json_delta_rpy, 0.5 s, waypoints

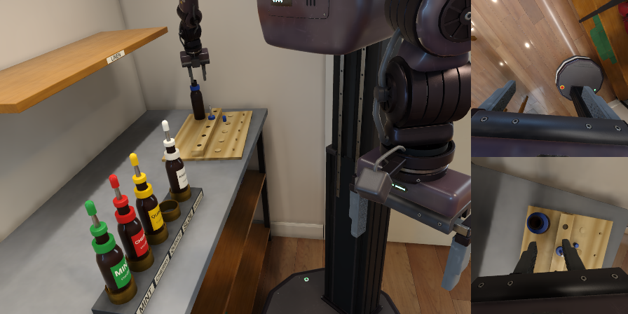R -61 -756 207, -14 -25 -96, -87 50 0, 41. L 336 365 297, 0 0 -100, 0 -100 0, 110. Base. Camera 670 523 637, -49 -72 -49, -79 61 -11

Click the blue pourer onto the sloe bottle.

{"right": {"position": {"x": 0.8, "y": 54.9, "z": -80.5}, "rotation": {"roll": 7.6, "pitch": -4.1, "yaw": 0.9}, "grip": 0.28}, "left": {"position": {"x": 0.2, "y": -0.2, "z": 0.0}, "rotation": {"roll": 0.0, "pitch": 0.1, "yaw": 0.0}}}
